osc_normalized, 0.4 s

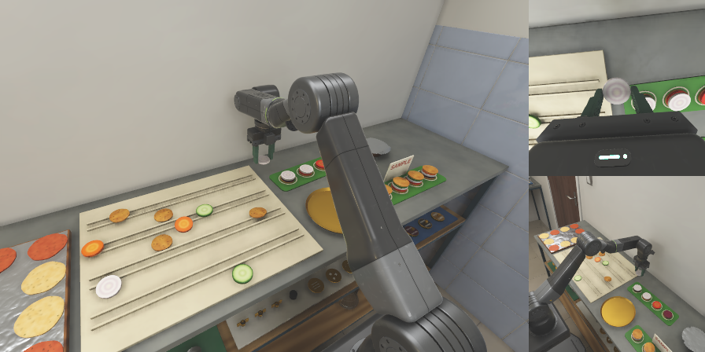R 741 -93 79, 0 0 -100, 0 -100 0, 51. Base. Camera 44 319 601, 69 -41 -60, -49 -87 3

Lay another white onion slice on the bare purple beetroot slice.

[-0.113, -0.602, -0.003, 0.000, 0.000, 0.000, 0.11, 0.000, 0.000, 0.000]
